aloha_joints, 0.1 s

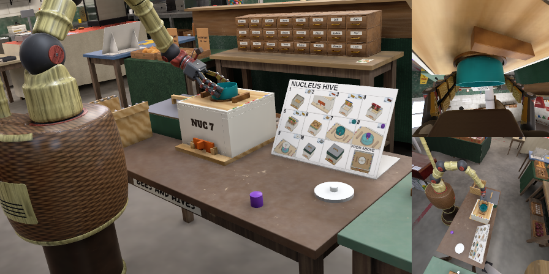R joints -2 39 34 73 -74 59 -40, 698 -208 244, 11 -82 -56, 99 13 0, 108. Torso joints 310. Base. Camera -771 -1105 676, 77 54 -35, 53 -84 -12
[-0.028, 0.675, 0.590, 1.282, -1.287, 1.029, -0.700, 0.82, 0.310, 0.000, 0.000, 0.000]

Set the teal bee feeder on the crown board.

[-0.029, 0.683, 0.592, 1.277, -1.290, 1.027, -0.693, 0.79, 0.310, 0.000, 0.000, 0.000]
